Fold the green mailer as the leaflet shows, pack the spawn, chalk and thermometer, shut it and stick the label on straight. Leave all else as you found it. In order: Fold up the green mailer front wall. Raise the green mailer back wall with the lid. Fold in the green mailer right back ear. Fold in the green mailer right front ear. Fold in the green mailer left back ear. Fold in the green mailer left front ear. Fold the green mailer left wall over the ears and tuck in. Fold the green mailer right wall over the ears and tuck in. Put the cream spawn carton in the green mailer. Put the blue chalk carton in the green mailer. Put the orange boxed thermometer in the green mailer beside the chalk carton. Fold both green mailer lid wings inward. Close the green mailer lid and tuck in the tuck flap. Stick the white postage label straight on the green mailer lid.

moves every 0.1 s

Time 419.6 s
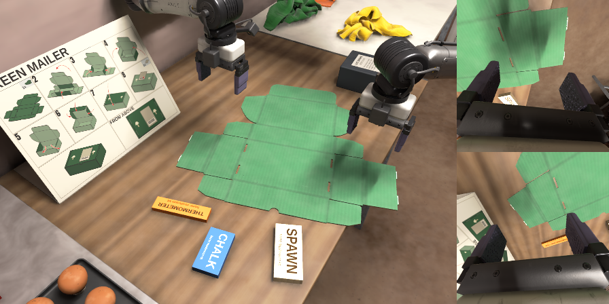C544 R496625440500600500582500442094e442588500 L580637403500600500582500442094e659596423

hold
R500498500 L500498500
R500494500e500494500 L500494500e500494500
R500488500e500488500 L500488500e500487500
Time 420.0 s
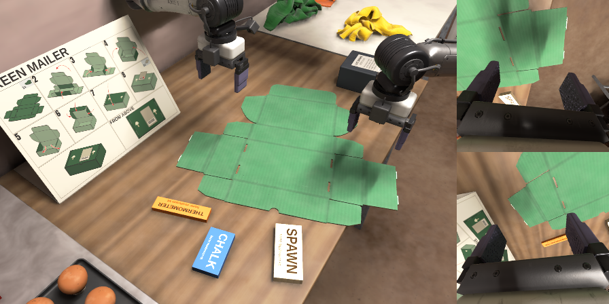C544 R496624440500600500582500442094e442587500 L580636403500600500582500442094e659595423

R500483500e500482500 L500483500e500482500
R500479500e500480500 L500478500e500480500
R500474500e500477499 L500474500e500478499
R500476500e500478499 L500476500e500478499
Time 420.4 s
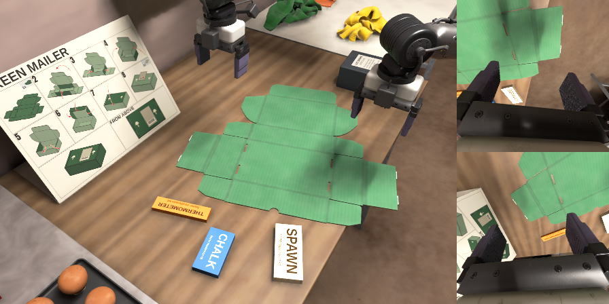C544 R496613440500600500582500442094e442578500 L580625403500600500582500442094e659587423

R500479499e500479500 L500479500e500480500
R500480500e500480500 L500481500e500480500
R500479500e500480500 L500480500e500480500
R500481500e500480500 L500481500e500480500
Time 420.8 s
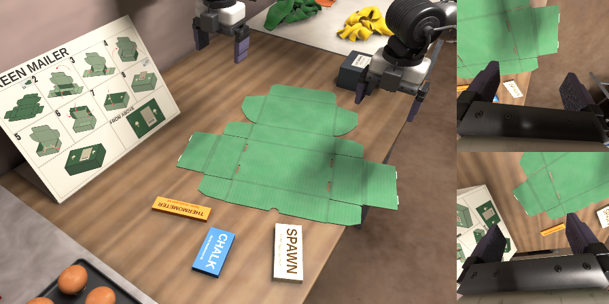C544 R496604440500600500582500442094e442569500 L580616403500600500582500442094e659578423

R500481500e500480500 L500481500e500480500
R500480500e500480500 L500480500e500480500
R500479500e500480500 L500479500e500480500
R500480500e500480500 L500480500e500480500
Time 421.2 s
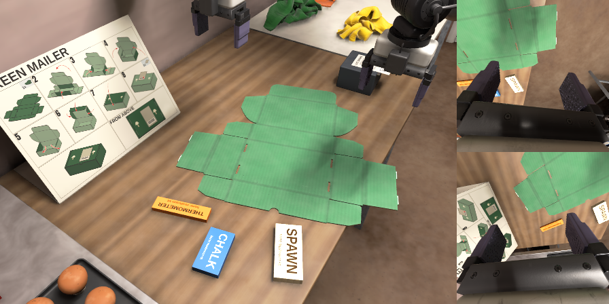C544 R496595440500600500582500442094e442560500 L580607403500600500582500442094e659569423

R500481500e500480500 L500481500e500480500
R500481500e500480500 L500481500e500480500
R500481500e500481500 L500481500e500480500
R500481500e500481500 L500481500e500481500
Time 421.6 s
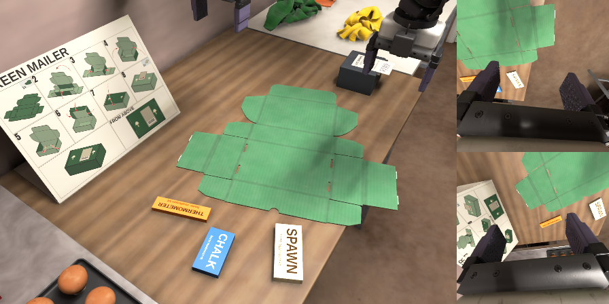C544 R496587440500600500582500442094e442551500 L580599403500600500582500442094e659560423

R500481500e500481500 L500481500e500481500
R500484500e500482501 L500484500e500482501
R500489500e501485501 L500489500e500485502
R500495500 L500495500
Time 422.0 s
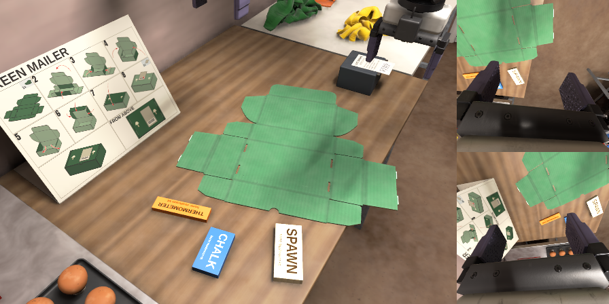C544 R496580440500600500582500442094e442544500 L580592403500600500582500442094e659552423

hold
hold
hold
hold
hold
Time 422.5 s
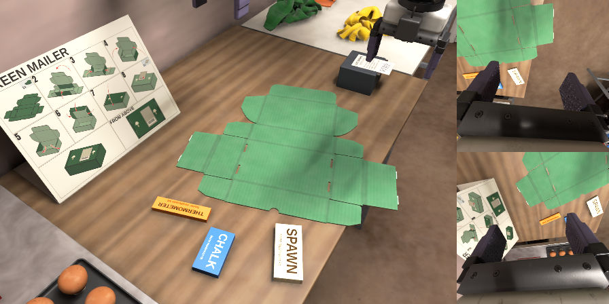C544 R496580440500600500582500442094e442543500 L580593403500600500582500442094e659552423

B502500504
B505500513
B510500524
B514500534
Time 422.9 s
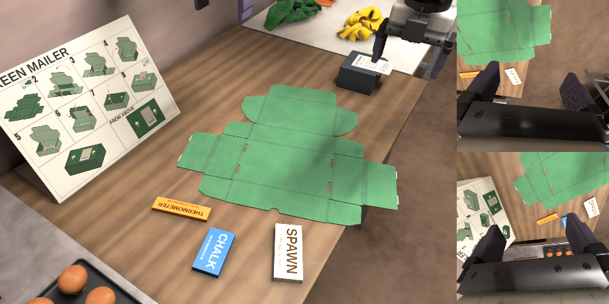C544 R499581436500600500584500446094e442543494 L583593402500600500584500445094e661552425

B518499544
B522498552
B526497560
B529496566
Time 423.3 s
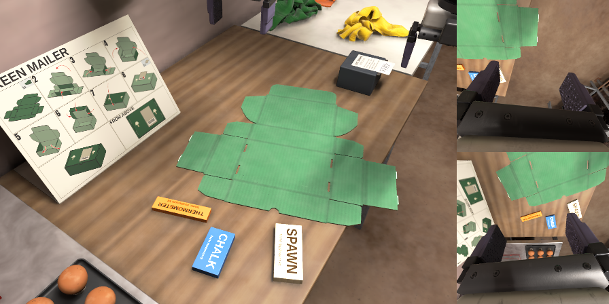C544 R508581419500600500591500459094e443543468 L597593399500600500591500459094e671552434

B531494572
B533492576
B533490577
L500500500 B533487578
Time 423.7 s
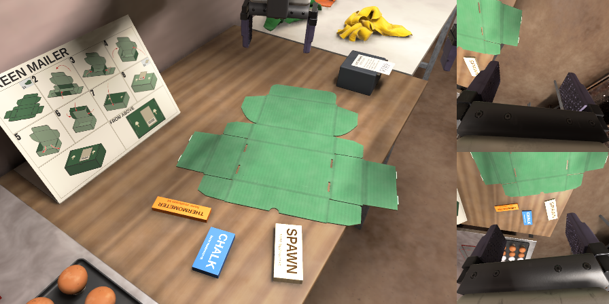C544 R524580399500600500598500481094e450543431 L615592399500600500598500481094e679552450

B532486578
B530485575
B527483572
R499500501 B524483567
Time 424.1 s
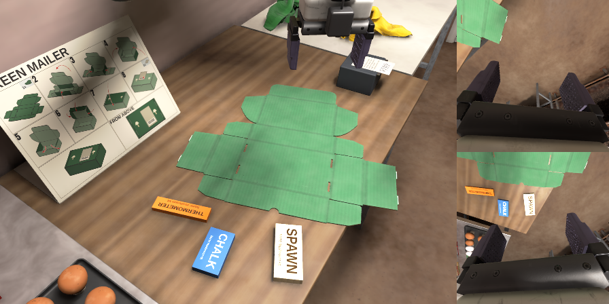C544 R541580384500600500600500504094e461543399 L630592405500600500600500504094e680552470

B521485560
B517486553
B513487544
B510490535
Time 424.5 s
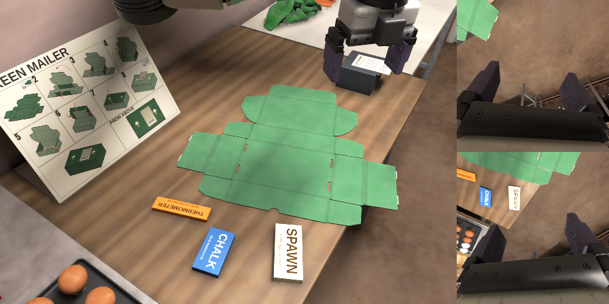C544 R554580377500600500598500521094e473543379 L638593413500600500598500520094e677552485

B507493525
B504496514
hold
hold
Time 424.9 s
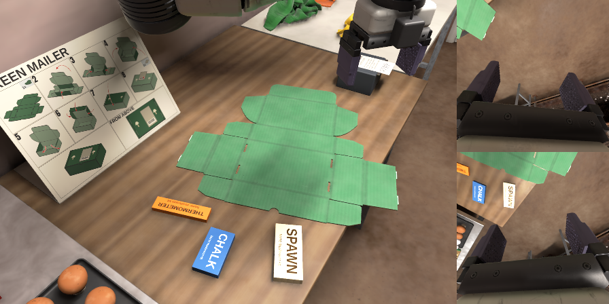C544 R558580376500600500597500525094e477543373 L640593416500600500597500525094e675552490

hold
hold
R494509500500496500460 L486508500500502500486
R488520500500492500460 L471518500500505500500
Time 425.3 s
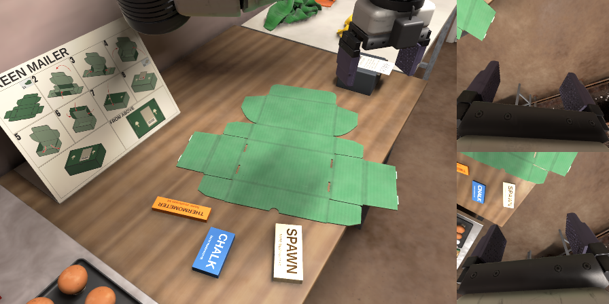C544 R557582376500600500596500528094e476544374 L638594416500600500597500524094e675553489

R480530501500488500460 L456527501500507500500
R477536501500485500460 L450531501500507500500
R476540501500484500460 L446533500500508500500
R475541501500483500460 L445534500500509500500
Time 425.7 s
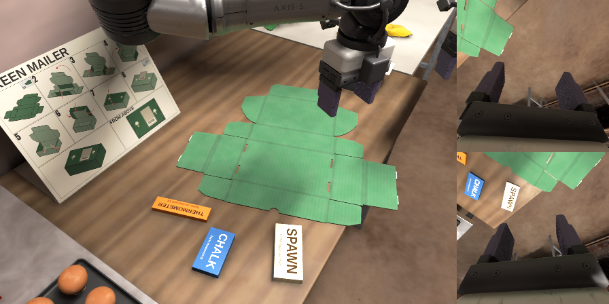C544 R549595376500600500590500544066e466549377 L620605416500600500599500515081e665568482

R474541501500483500460 L445533500500509500500
R474542501500483500460e478508509 L446533501500508501500
R474542500500483500460 L445534501500508501500
R474541500500483500465 L446534500500509500500
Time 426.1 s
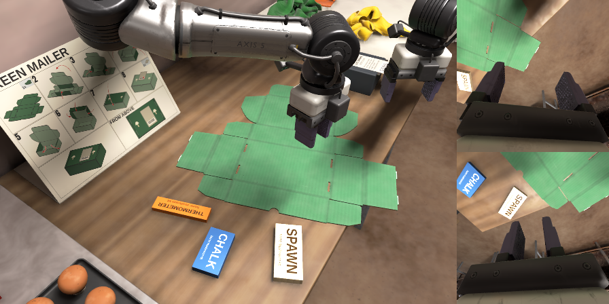C544 R538613377500600500575500566030e456554381 L596620417500600500600500502080e649582475

R474541501500483500500 L445533500500509500500
R474541501500483500500 L446533501499508500500
R475541501500483500500 L446533501500508500500
R475541501500483500500 L446533501500509500500
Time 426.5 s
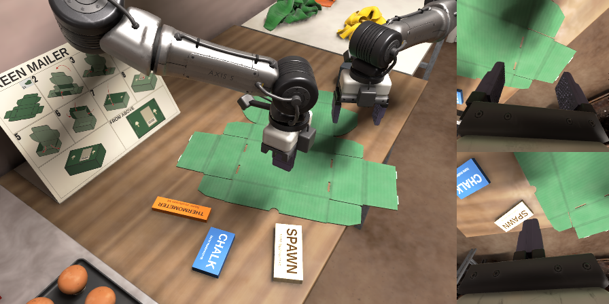C544 R525634377500600500552500585000e450558386 L569637417500600500599500487080e631592469

R475540500500483499500e491506507 L446533500500509501500
R477537500500485499500 L448532501500508501500
R481529500500488500500 L457526501499507500500
R487521501500491500500 L468519501499505500500
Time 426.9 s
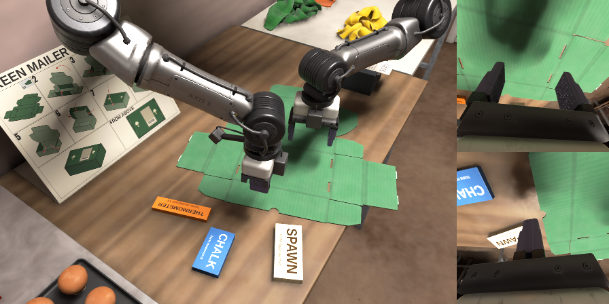C544 R515650377500600501532499595000e447561389 L546650417500600500597500475080e613597464

R494511500500495500500 L484510500
hold
R501500500
hold
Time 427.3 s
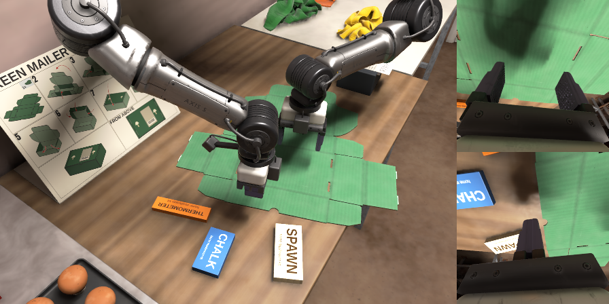C544 R513653377500600501527499596000e446561390 L542653417500600500596500473080e609598463

R500502500 L500502500
R501511500 L500512500e500499498
R501522501 L501523500
R501528501 L502529500500501500500
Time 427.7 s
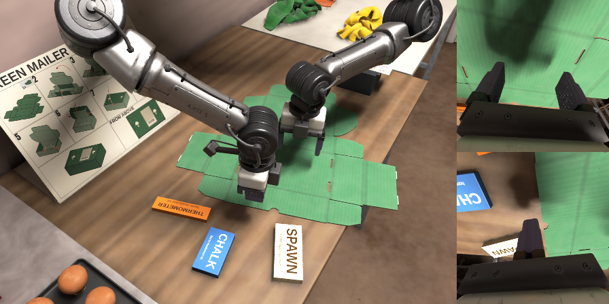C544 R513658377500600501528499596000e448564391 L542658417500600500596500473080e608598463

R500529500 L500530501
R500524500 L500524500
R500518500 L500517500
R500513499 L500513500
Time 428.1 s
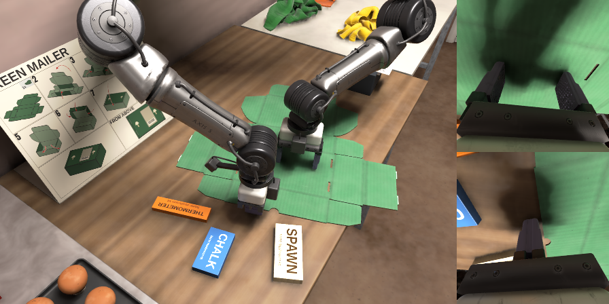C544 R514669377500600501528499596000e453570393 L542669417500600500596500472080e605598464

R500510500 L500510500
L501509500
R500504500
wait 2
R500503502 L501508500
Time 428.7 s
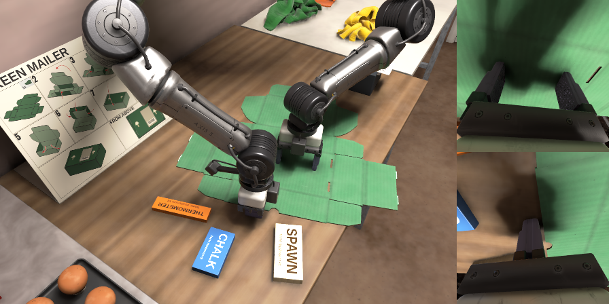C544 R514670377500600500528500596000e454571394 L542670417500600500596500472080e605598464

R501502504 L501507500
R501501506500500500500
R502500508502500500500
R501499506508500498500e502496496
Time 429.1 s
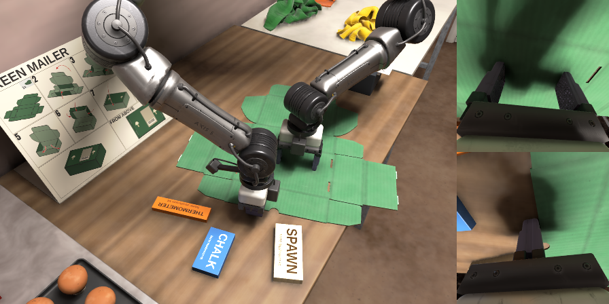C544 R514670379500600501528499596000e454571394 L542670417500600500596500472080e605598464

R500498503514500496500
R500496503517500495500
R500495503518500495500
R500495504518500495500
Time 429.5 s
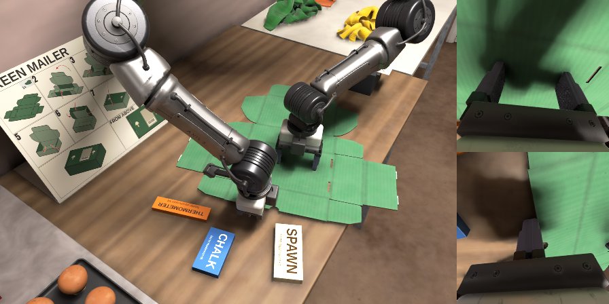C544 R514669379507597524527475593000e455570393 L542670417500600500596500472080e605598464

R501495504518500495500
R501494505519500495500
R501493506519500495500
R502490509518500495500
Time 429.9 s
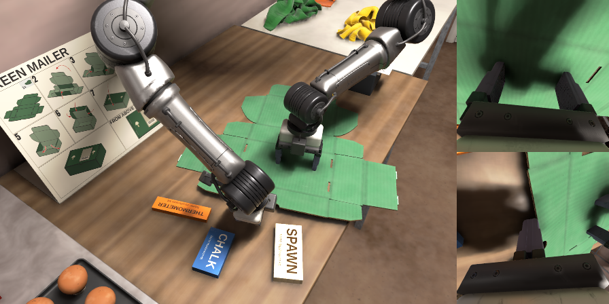C544 R514667380513588546525452584000e459572394 L542670417500600500596500472080e605598464

R503487512517500495500
R505485517511499496500
R507484523
R508487530e483494500
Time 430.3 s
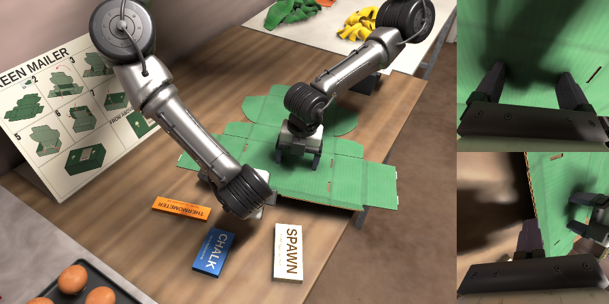C544 R515661383518577561521437574000e457572394 L542670417500600500596500472080e605598464

R509492534500500500500
R510499536497500502500
R509503533494500503500
R506504525490500503500
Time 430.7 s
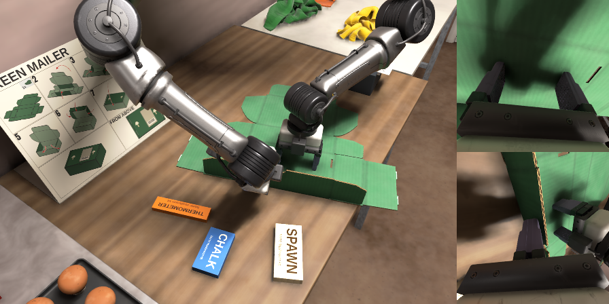C544 R519657396516581557523441577000e452570394 L542670417500600500596500472080e605598464

R505507522488500503500
R504508519488500503500
R503508514490500503500
R501506508494500502500
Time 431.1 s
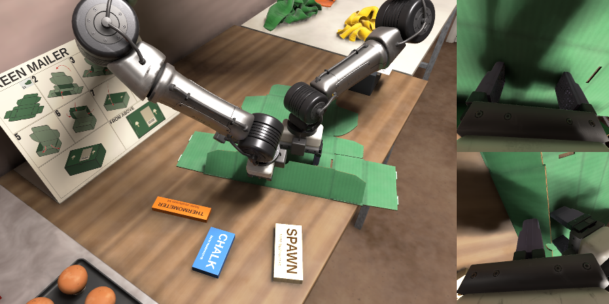C544 R521660403513589544525454585000e451570395 L542670417500600500596500472080e605598464

hold
hold
hold
R496493491503499499500
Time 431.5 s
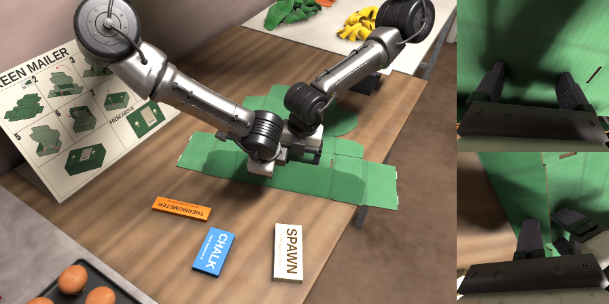C544 R522660404512590542525457587000e451571395 L542670417500600500596500472080e605598464

R493484483504499499500
R493476483491498503500
R495473490477494506540e490477485 L501505499500500500480
R501478499476480502540e501481485 L501492500
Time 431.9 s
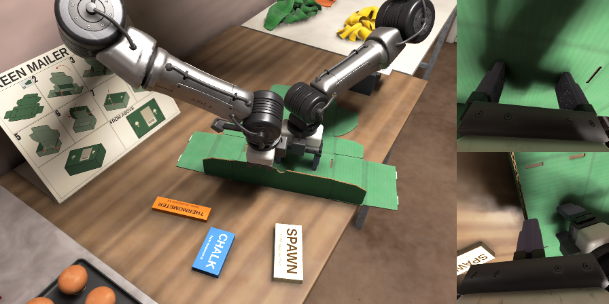C544 R519650398506597525519475595000e447564391 L542669417500600500596500472079e605598464

R507488505482465498540e512489487 L503478502500502500500
R512495509489457497540 L512471513499514500500
R513499510493455497540 L523475526499527499500
R513501511495455497540 L531486536499536499500
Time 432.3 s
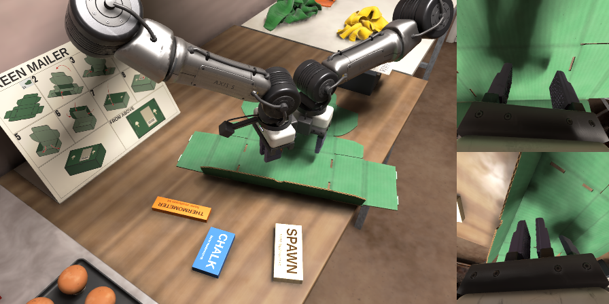C544 R524648402500599510456491589017e454560386 L549659424500600498585499447060e616597465

R513501511495455498540 L534495541498542499500e551483507
R513500510495454498540 L535499543498544499500e550480506
R512503510496456497540 L536500542499543499500e546479507
R509514508497465498540 L535500542499543499500e543478507
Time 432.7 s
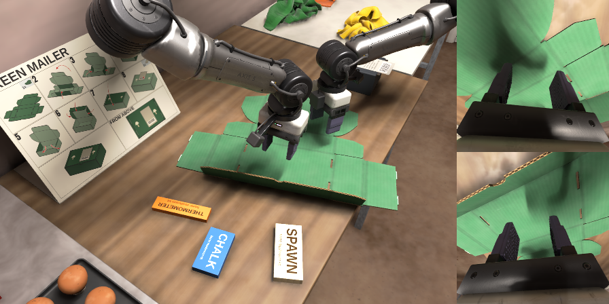C544 R529649407499600502410498543053e465558382 L564658443500600495535496406060e637589469

R506527506497476499500 L535500543498543499500e540476507
R504537503499488499500 L535500543498543499500
R501540501500496499500e514519512 L534499541499542499500
R499533500 L528499535499536499500
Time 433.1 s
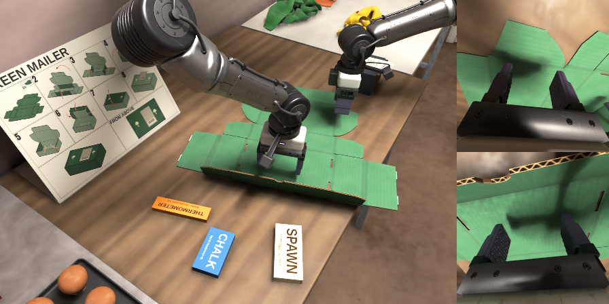C544 R531663408500600501404500527080e473564385 L578658459498600493478493403060e653578472

R500522500 L522500528499528499500
R499515500 L512501515500516500500
R499512500e500511509 L504500505
R500509499e498509507 L500500499
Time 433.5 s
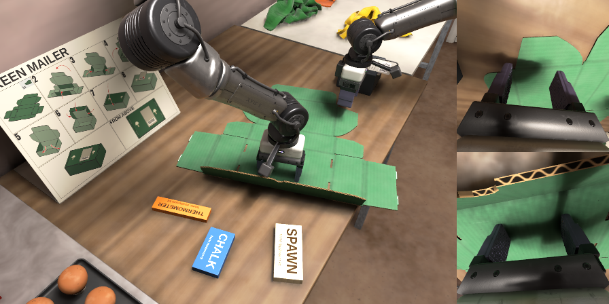C544 R531670408500600500404500528079e474568388 L584657467496600493453492412060e658573474

hold
hold
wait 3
L502499500
hold
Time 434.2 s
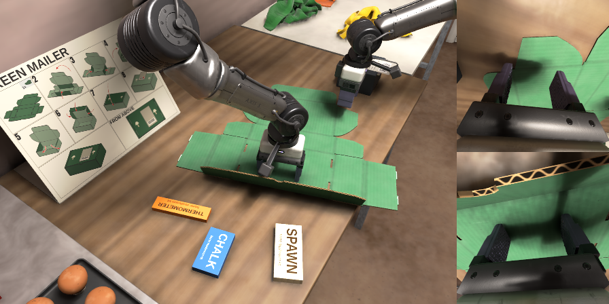C544 R531670408500600500404500528079e474569388 L584657467496600493453492412060e658573474

hold
hold
L502511501
L502522502
L501524502
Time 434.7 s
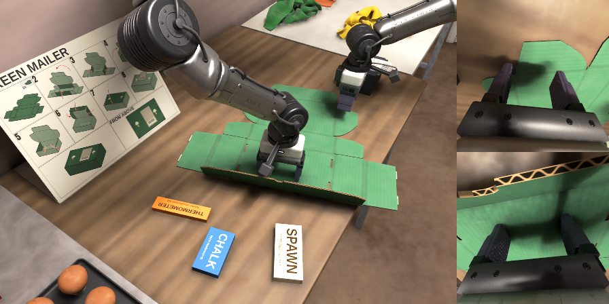C544 R531670408500600500404500528079e474569388 L584662467496600493453492412060e657575474

L501520501
L502514500
L501509500
L500505498
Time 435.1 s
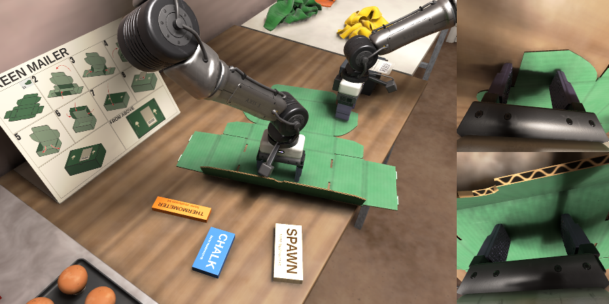C544 R531670408500600500404500528079e474569388 L584669467496600493453492412060e654578474

L499501495
L500500493
L500500494
hold
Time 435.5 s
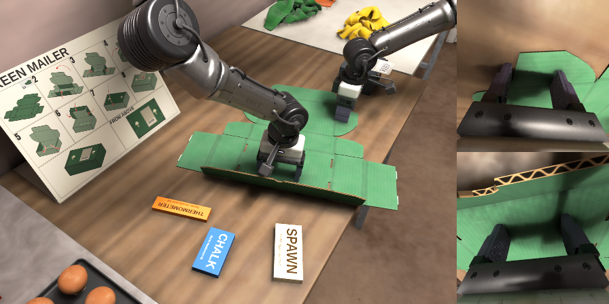C544 R531670408500600500404500528079e474568388 L584670466496600494453493412061e653578473

hold
hold
L501496496494500503500
L501493496489500506500
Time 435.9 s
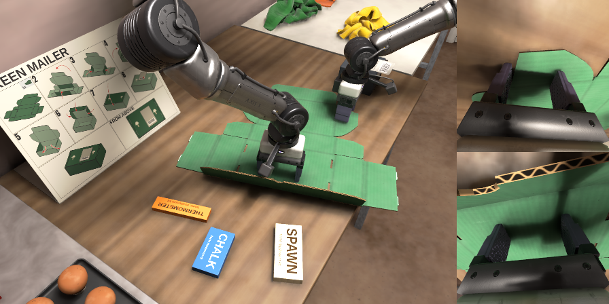C544 R531670407500600500404500528080e474568388 L584669465493599489453487412061e654578474

L501491499486500508500
L500489500484500509500
L501487500482500510500
L501486500481500511500e511491528
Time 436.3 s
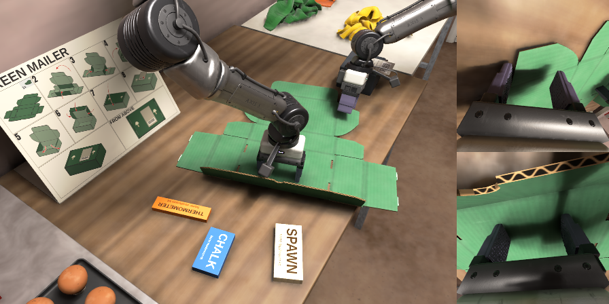C544 R531670407500600500404500528080e473568388 L584665465482593469456464418061e659574485

L501485499480501513500
L501482501480502514500
L502477499483503514500
L500473494486504514500
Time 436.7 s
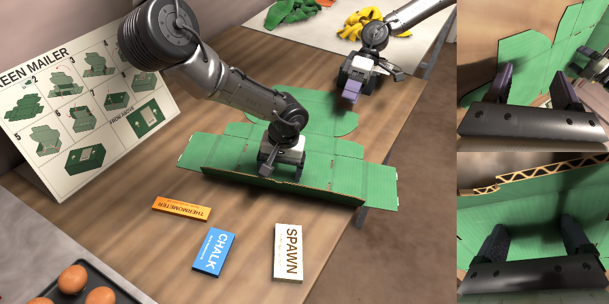C544 R531670407500600500404500528080e474568388 L584655464461573444466432435060e664569497

L498470486491505512500
L497469480497504511500
L496472473501501509500
L495477472502498507500e506493483
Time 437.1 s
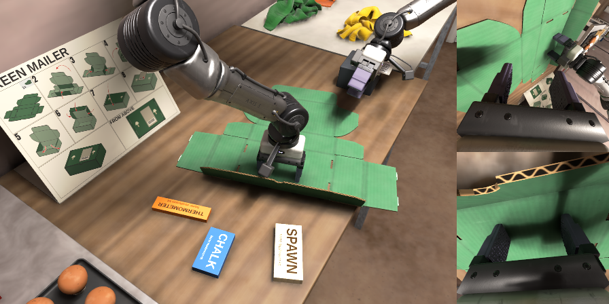C544 R531670407500600500404500528080e474568388 L582642454449564443475425438060e668563497

L495484475502497505500e503497483
L496490479502497504500
L498495488
hold
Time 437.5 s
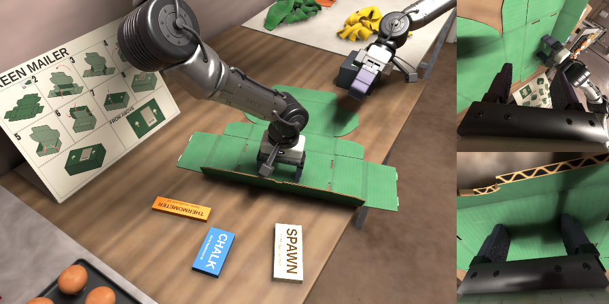C544 R531670407500600500404500528080e474569388 L580639447448563442481425436060e669562492

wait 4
L501501501
hold
L500500501
hold
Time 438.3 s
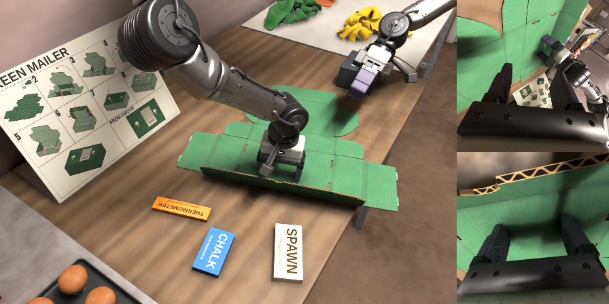C544 R531670407500600500404500528080e474568388 L580639447448563442481425436060e669562492

hold
L502508510509500491500e501498480
L504516521518501482500e499499464
L506519527524502476500
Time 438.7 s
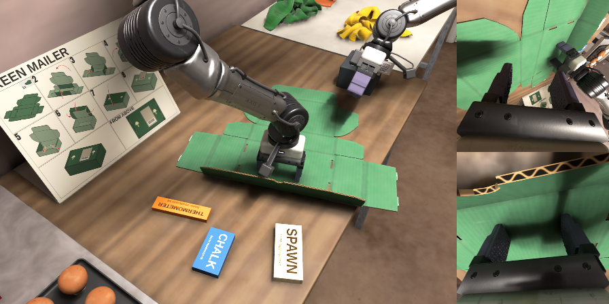C544 R531670407500600500404500528080e474568388 L581643452459579455469442425060e669562484

L507521532527502473500
L508525533527502473500
L508529530525502475500
L505533520517502483500
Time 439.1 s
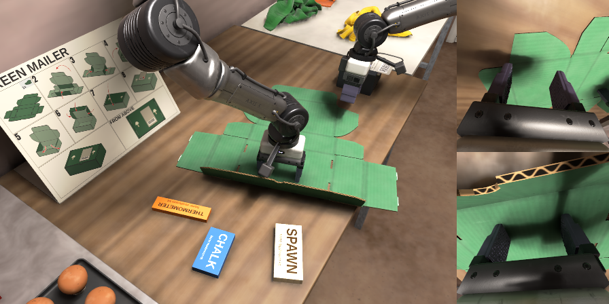C544 R531670407500600500404500528080e474568388 L584654465492599489453487413060e661569469

L503535510508501492500
L502532505
L501526501e489510497
L501519500
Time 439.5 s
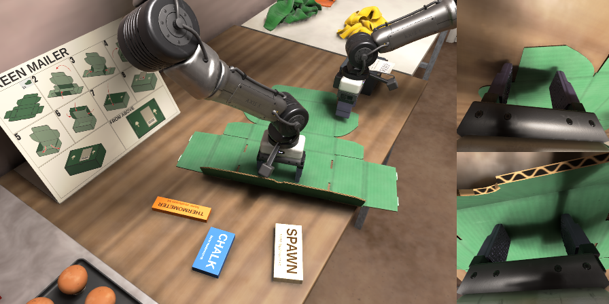C544 R531670407500600500404500528080e474568388 L584668466496600493452492412060e654575467

L501513500
L501508499
L500503496
L499502494
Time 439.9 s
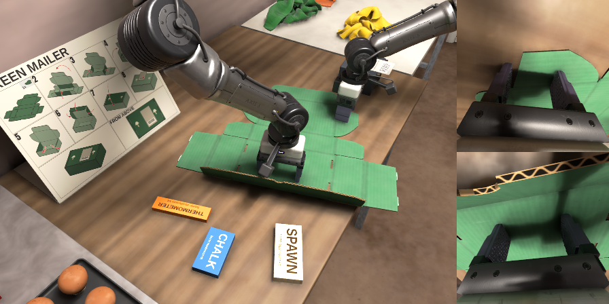C544 R531670407500600500404500528080e474568388 L584670466497600494452493412061e653576466

L499502492
L499502491
hold
hold
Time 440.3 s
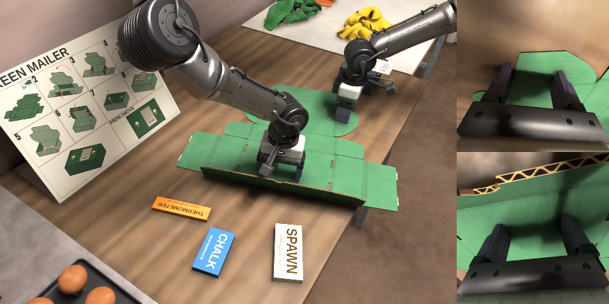C544 R531670407500600500404500528080e474568388 L584670465497600495453494412061e652576465

L499498495494501503500
L500495495490501506500
L500492496488500508500
L500490496486500508500
